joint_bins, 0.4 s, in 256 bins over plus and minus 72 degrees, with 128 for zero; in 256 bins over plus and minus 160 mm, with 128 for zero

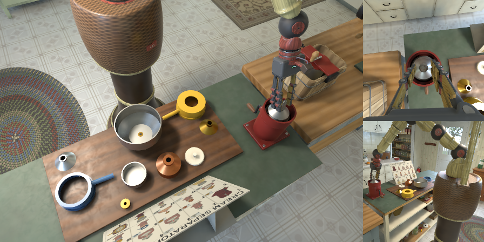R joints -10 54 1 86 -36 23 -113, 809 69 203, 36 -17 -92, -43 -91 0, 44. Torso joints 464. Base. Camera 847 -585 907, -32 42 -85, 76 64 3

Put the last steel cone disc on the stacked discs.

129 115 126 135 136 134 120 85 128 128 128 128
